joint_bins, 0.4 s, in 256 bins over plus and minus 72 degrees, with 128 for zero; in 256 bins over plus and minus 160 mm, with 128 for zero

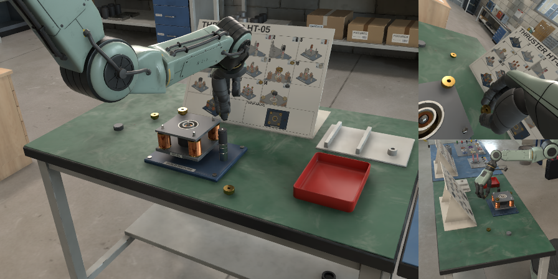R joints -4 20 71 27 -64 -49, 666 139 89, 1 0 -100, 68 73 1, 16, tips 20 37 148, 32 72 150, 9 73 150, -13 52 67. Torso joints 824. Base. Camera -84 -589 565, 61 64 -47, 71 -71 -5

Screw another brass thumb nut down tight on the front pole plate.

133 141 112 143 98 74 3 128 128 128 128 128 128 128 128 128 128 128 128 128 128 128 128
